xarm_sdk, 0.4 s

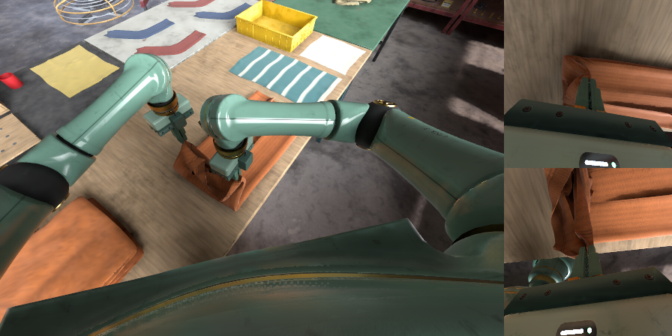R 365 -20 931, 0 0 -100, 75 -66 0, 4. L 523 122 928, 0 0 -100, 61 -80 0, 2. Base. Camera 120 -13 1390, 48 -10 -87, -20 -98 0
right.set_servo_cartesian([365.1, -19.5, 931.5, -179.8, 0.1, 48.5])
right.set_gripper_position(32)
left.set_servo_cartesian([522.6, 121.6, 927.7, 180.0, 0.2, 37.3])
left.set_gripper_position(16)
base.move(0.0, 0.0, 0.0)

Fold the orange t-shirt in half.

right.set_gripper_position(52)
left.set_servo_cartesian([522.7, 121.7, 927.8, 180.0, 0.2, 37.3])
left.set_gripper_position(0)
base.move(43.4, -47.8, 0.0)
